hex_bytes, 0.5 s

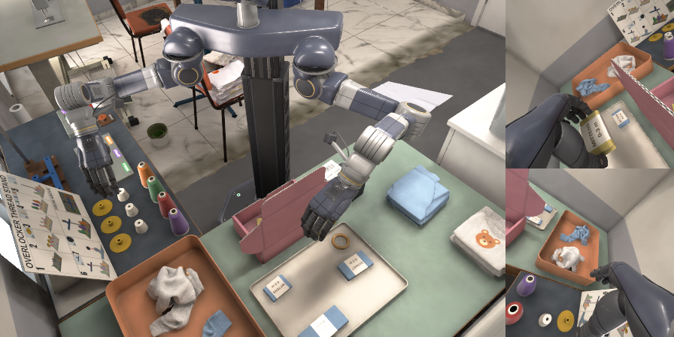R -462 782 676, 0 100 0, 34 0 -94, 96, tips 15 -12 123, 21 106 124, 4 106 125, -13 107 122, -28 104 102. L 104 806 511, -6 100 -3, 80 6 59, 71, tips 15 -3 124, 21 -89 125, 4 -89 125, -13 -88 122, -28 -85 109. Base. Camera 1077, -6 76 65, 100 8 0

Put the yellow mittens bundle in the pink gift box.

800800800800800800000800800800800800800800800800800800800800800800C3D8904267CB7A87FC6A5800800800800800800800800800800800800800800800800800800
